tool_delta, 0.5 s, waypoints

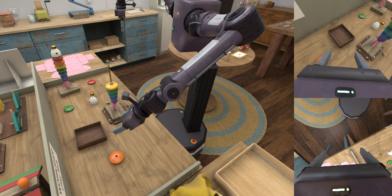R -172 318 1225, -1 100 0, 12 0 -99, 110. L -114 513 479, -69 71 16, 23 0 97, 76. Camera 626, 0 61 79, 100 0 0

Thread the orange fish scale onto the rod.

R500501500500500500500 L438407548500499500500
